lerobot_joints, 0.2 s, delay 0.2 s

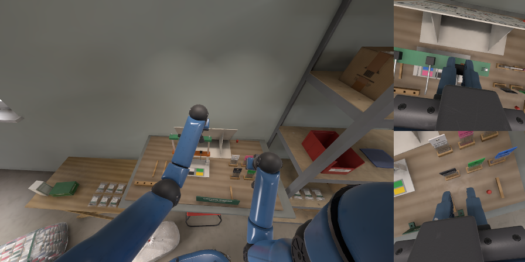R joints 23 -1 139 0 -110 0, 429 -364 1060, 44 -19 -88, -39 -92 0, 24. L joints -35 48 75 -9 -95 15, 662 -145 1140, 47 -13 -87, -28 -96 -1, 15. Torso joints 743. Base. Head -12 44. Camera 111 -17 1673, 71 -14 -69, -20 -98 0
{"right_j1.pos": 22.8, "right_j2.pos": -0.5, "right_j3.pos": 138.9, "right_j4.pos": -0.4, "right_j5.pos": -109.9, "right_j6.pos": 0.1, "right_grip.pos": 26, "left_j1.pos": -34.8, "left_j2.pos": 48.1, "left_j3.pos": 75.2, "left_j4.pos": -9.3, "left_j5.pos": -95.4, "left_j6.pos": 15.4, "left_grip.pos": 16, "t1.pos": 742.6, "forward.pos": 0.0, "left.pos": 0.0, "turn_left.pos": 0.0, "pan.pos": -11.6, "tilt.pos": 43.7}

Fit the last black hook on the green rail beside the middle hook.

{"right_j1.pos": 22.9, "right_j2.pos": -0.5, "right_j3.pos": 138.8, "right_j4.pos": -0.3, "right_j5.pos": -109.9, "right_j6.pos": 0.0, "right_grip.pos": 26, "left_j1.pos": -35.8, "left_j2.pos": 47.3, "left_j3.pos": 72.4, "left_j4.pos": -9.6, "left_j5.pos": -91.0, "left_j6.pos": 16.6, "left_grip.pos": 0, "t1.pos": 742.6, "forward.pos": 0.1, "left.pos": -0.1, "turn_left.pos": 0.0, "pan.pos": -11.5, "tilt.pos": 43.7}
